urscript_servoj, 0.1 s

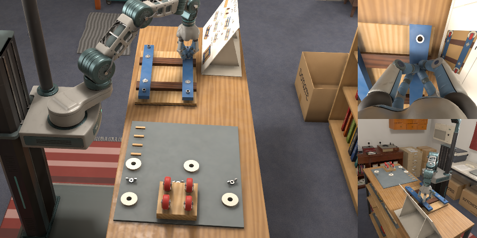R joints -48 3 47 61 1 73 84, 526 475 76, 1 0 -100, 76 -65 1, 0, tips 0 -5 153, 17 0 159, 0 13 156, -26 0 161. Torso joints 588. Base. Camera 528 -1373 1308, -1 75 -67, 100 4 2
servoj([-0.8407, 0.0558, 0.8150, 1.0560, 0.0196, 1.2691, 1.4721])
rq_move(255)
set_thumb([0.000, -0.005, 0.153])
set_index([0.017, 0.000, 0.159])
set_middle([0.000, 0.013, 0.156])
set_ring([-0.026, 0.000, 0.161])
set_torso([0.588])
set_base([0.000, 0.000, 0.0000])

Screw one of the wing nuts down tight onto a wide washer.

servoj([-0.8381, 0.0664, 0.8207, 1.0588, -0.0016, 1.2641, 1.5054])
set_index([0.001, 0.000, 0.150])
set_middle([0.000, 0.002, 0.150])
set_ring([-0.001, 0.000, 0.149])
